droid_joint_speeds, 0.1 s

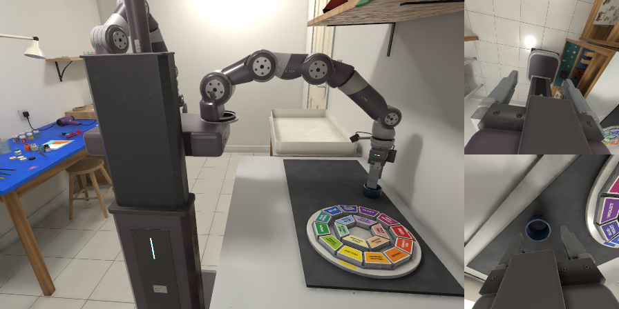R joints 92 66 16 48 -1 50 29, 40 -725 896, -1 1 -100, -87 50 1, 75. L joints -22 13 24 118 0 25 22, 343 70 1023, 0 0 -100, 0 -100 0, 94. Torso joints 794. Base. Camera -816 -339 1342, 92 11 -38, 11 -99 -4

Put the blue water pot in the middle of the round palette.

[-0.03, 0.11, -0.05, -0.09, 0.00, 0.03, 0.03, 0.20, 0.00, 0.00, 0.00, 0.00, 0.00, 0.00, 0.00, 0.00, 0.000, 0.000, 0.000, 0.00]
